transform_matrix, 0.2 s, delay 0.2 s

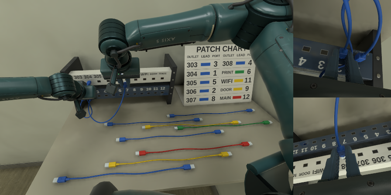R 510 -64 198, 51 -10 -86, 21 98 0, 13. L 605 93 94, 66 -13 -74, 21 98 1, 13. Base. Head -17 39. Camera 111 -25 445, 74 -23 -63, -30 -95 0
right matrix: -0.838 0.205 0.505 0.510 0.177 0.979 -0.105 -0.064 -0.516 0.001 -0.857 0.198; gripper: 0.013
left matrix: -0.722 0.205 0.660 0.605 0.157 0.979 -0.133 0.093 -0.674 0.008 -0.739 0.094; gripper: 0.013
base: 0.000 0.000 0.000
head: -0.301 0.681

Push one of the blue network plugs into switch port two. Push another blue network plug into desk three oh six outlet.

right matrix: -0.838 0.205 0.505 0.510 0.177 0.979 -0.105 -0.064 -0.516 0.001 -0.856 0.198; gripper: 0.007
left matrix: -0.722 0.206 0.661 0.604 0.157 0.979 -0.133 0.093 -0.674 0.008 -0.739 0.095; gripper: 0.028
base: 0.000 0.000 0.001
